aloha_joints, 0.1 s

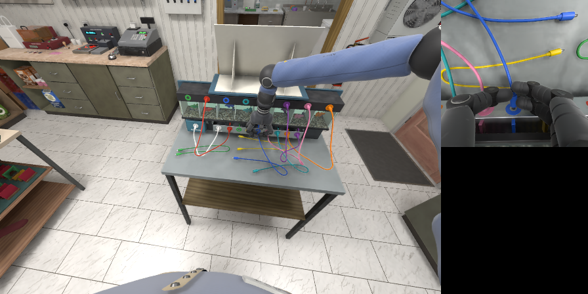R joints 102 24 -119 92 -64 4 74, 847 -110 63, 10 -1 -99, 10 100 0, 1, tips 0 -15 159, 15 4 160, -15 13 161. Torso joints 741. Base. Camera 137 6 707, 68 9 -73, 13 -99 0
[1.784, 0.420, -2.082, 1.610, -1.109, 0.077, 1.283, 0.00, 0.000, -0.015, 0.159, 0.015, 0.004, 0.160, -0.015, 0.013, 0.161, 0.741, 0.000, 0.000, 0.000]

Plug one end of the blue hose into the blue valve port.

[1.784, 0.419, -2.083, 1.602, -1.107, 0.083, 1.268, 0.00, 0.000, 0.008, 0.142, 0.015, -0.014, 0.147, -0.015, -0.008, 0.149, 0.741, 0.000, 0.000, 0.000]
